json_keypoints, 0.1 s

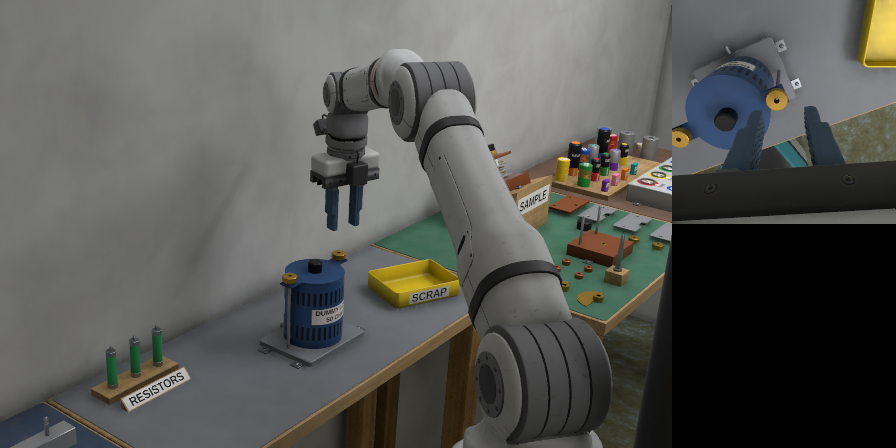R 538 -532 1004, 0 -1 -100, -49 -87 1, 34. Camera -109 852 1603, 40 -84 -37, -90 -44 4
{"arm": {"points": [538.1, -530.9, 1124.3, 551.5, -508.1, 1004.1, 524.7, -555.3, 1004.5]}}

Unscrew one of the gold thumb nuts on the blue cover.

{"arm": {"points": [539.7, -528.7, 1115.0, 560.9, -512.1, 995.0, 517.4, -544.7, 995.1]}}
